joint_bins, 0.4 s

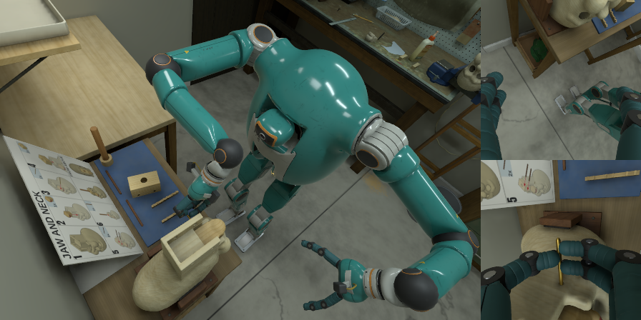R joints 94 29 -76 105 -122 89 95, 475 35 943, 47 1 -88, -88 0 -47, 0, tips 0 -10 130, 12 6 131, -12 6 130. L joints -12 68 32 123 -76 81 -99, 317 361 966, 26 -53 -80, -54 -77 33, 126, tips 0 75 145, 12 -74 147, -12 -74 147. Torso joints 474. Base. Camera 639 260 1620, -49 -34 -80, -75 63 20

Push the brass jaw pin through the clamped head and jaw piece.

129 122 128 122 128 128 128 0 128 128 128 128 128 128 128 128 128 128 128 128 128 128 128 128 255 128 128 128 128 128 128 128 128 128 128 128 128 128
